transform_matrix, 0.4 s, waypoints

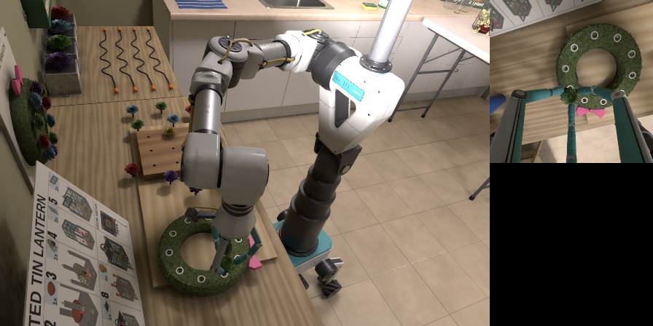R 548 218 101, -1 0 -100, -82 -57 1, 33, tips 0 -24 198, 19 10 198, -20 12 198. Camera 790 522 772, -45 -57 -68, -85 50 14
matrix: 0.572 -0.821 -0.005 0.548 -0.821 -0.572 -0.004 0.218 0.000 0.007 -1.000 0.101; gripper: 0.033; thumb: 0.000 -0.024 0.198; index: 0.019 0.010 0.198; middle: -0.020 0.012 0.198

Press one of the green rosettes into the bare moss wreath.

matrix: 0.577 -0.817 0.001 0.549 -0.817 -0.577 0.002 0.220 -0.001 -0.002 -1.000 0.098; gripper: 0.021; thumb: 0.000 -0.018 0.197; index: 0.012 0.007 0.196; middle: -0.012 0.006 0.195
